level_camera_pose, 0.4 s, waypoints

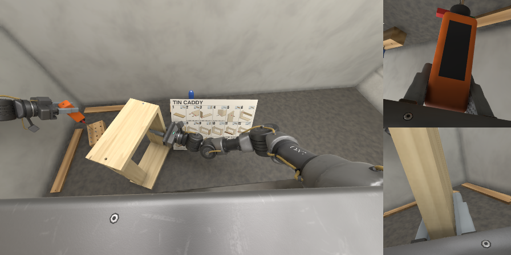R -185 581 353, -95 -6 31, 31 1 95, 18. L -559 510 427, 49 64 59, -77 1 63, 42. Base. Camera 764, 0 85 53, 100 0 0
R454645338405494531531501595018 L360627357549564559423501563042 B500500500

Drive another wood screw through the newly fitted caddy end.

R454646338405494532532503595000 L360631357548564560422500562032 B500500499
